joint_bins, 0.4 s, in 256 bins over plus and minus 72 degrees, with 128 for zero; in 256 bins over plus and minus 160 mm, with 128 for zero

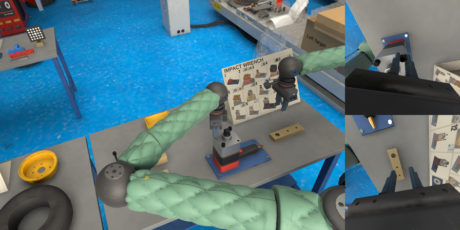R joints 84 54 -87 127 -94 91 -7, 612 -195 171, 0 0 -100, 98 -19 0, 34. L joints 93 49 -95 123 90 -87 127, 641 163 189, 0 0 -100, 80 -60 0, 14. Torso joints 665. Camera 3 675 1035, 66 -33 -67, -52 -85 -9

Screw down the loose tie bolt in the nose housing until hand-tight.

127 128 127 128 127 127 128 78 126 128 128 128 126 128 45 15 134
